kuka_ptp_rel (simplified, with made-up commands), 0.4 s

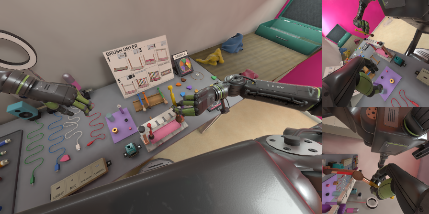R joints 43 86 -61 129 -13 52 19, 293 -138 282, 44 81 -39, -76 57 31, 8, tips 15 34 124, 24 57 125, 6 57 126, -10 43 55, -22 42 50. L joints 106 69 -99 113 128 -71 -58, 368 220 282, 0 -1 -100, 11 99 -1, 42, tips 15 -18 124, 24 -75 125, 6 -76 126, -10 -40 66, -22 -39 59. Torso joints 449. Base. Head -16 56. Camera 89 -19 626, 53 -15 -83, -27 -96 0

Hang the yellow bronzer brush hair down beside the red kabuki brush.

R: PTP_REL {A1 -12.87, A2 -3.48, A3 -11.75, A4 1.04, A5 3.68, A6 -7.76, A7 -41.31}
R: GRIP(0.0)
R: SET_thumb({thumb_x 1.1, thumb_y 0.0, thumb_z 0.8})
L: PTP_REL {A1 0.08, A2 -0.03, A3 0.04, A4 -0.02, A5 0.05, A6 -0.08, A7 0.06}
L: GRIP(41.9)
